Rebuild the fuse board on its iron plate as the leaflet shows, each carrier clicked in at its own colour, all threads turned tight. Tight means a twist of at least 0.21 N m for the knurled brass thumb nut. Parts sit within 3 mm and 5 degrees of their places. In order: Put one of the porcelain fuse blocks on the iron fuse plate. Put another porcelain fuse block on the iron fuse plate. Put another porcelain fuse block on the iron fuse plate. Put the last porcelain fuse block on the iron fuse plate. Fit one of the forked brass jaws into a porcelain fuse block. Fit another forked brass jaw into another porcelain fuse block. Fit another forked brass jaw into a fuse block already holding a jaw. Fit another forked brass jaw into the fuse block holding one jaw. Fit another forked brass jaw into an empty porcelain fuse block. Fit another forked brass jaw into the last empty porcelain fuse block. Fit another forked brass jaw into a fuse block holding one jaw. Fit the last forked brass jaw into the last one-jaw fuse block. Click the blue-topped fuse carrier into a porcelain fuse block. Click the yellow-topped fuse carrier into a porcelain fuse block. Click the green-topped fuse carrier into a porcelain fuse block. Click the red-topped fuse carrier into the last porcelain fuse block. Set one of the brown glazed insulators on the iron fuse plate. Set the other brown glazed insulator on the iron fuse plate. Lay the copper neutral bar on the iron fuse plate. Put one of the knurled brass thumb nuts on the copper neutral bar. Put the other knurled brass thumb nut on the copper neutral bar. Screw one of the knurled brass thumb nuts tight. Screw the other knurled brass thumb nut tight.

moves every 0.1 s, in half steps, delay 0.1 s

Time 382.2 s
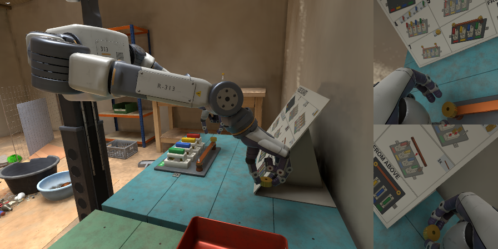C514 R540562361500600499599500514021t515529624i524564625m507565625r491540561l479539555e436496350 L525564456499600499400499492037t515479625i523428625m506427626r490460566l479460559e501533535

R440498562502402502500t501515496r499501497l500501498 L502528498
R444498562502400500500 L500516500
R446500562502398500500e517516515 L498508500500500500500
R450500560502400500500i498493498r500501498l500501499e533510523
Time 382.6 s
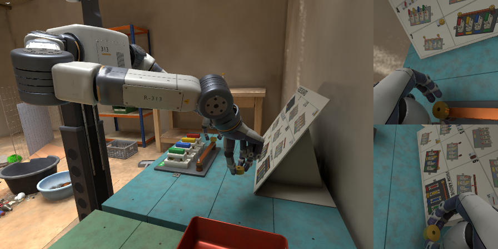C514 R528562373500600499568501574021t515528624i524564625m507565625r490541558l479541552e435501350 L526569455500600501401500486037t515479625i523428625m506427626r490460566l479460559e499534534

R454500558502400502500e541506530
R456500556502400502500e549504536
R460500556502400502500t502515496r500502499e554500542
R464498555502400502500e556498548
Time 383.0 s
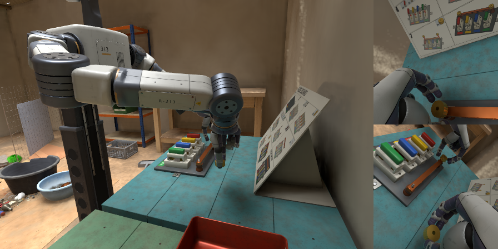C514 R518562385500600500503500600021t515528624i524564625m507565625r490542556l478541551e443501357 L526569455499600501401500486037t515479625i523428625m506427626r490460566l479460559e499535534

R466500553500400502500e556494550
R470500551500400502500e554490552
R474498549500400502500e552490554
R480500549500400502500e548492556
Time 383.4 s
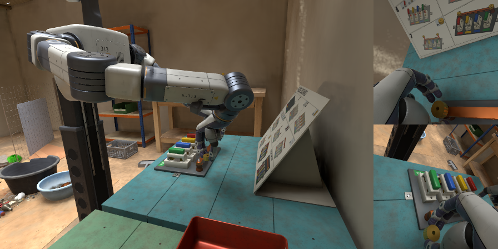C514 R512562395500600500438500579021t516528624i523564625m507564625r490543556l478541551e454500366 L526569455499600501401500486037t515479625i523428625m506427626r490460566l479460559e499534534

R482500549500400500500e546490552
R486504547500402500500e542476548
R488510541500406502500e538474547
R491516532498422502500
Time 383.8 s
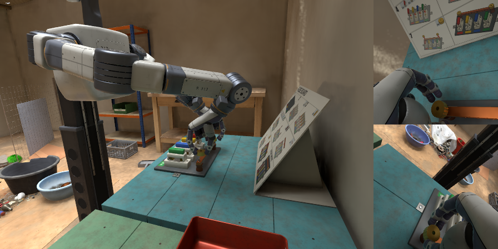C514 R508563404501600500402501520021t516528624i523564625m507564625r490543556l478541551e462496376 L526569455499600501401499486037t515479625i523428625m506427626r490460566l479460559e499534534

R495522524500446500500
R499518514500470500500
R498510504
hold
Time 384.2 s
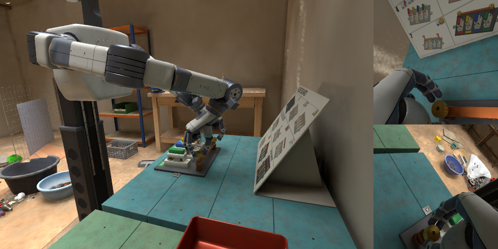C514 R507566409500600500401500486021t516528624i523564625m507564625r490543556l478541551e464497380 L526569455499600500401499486037t515479625i523428625m506427626r490460566l479460559e499534534

R500500500500500500500
hold
hold
R500502500498500502500
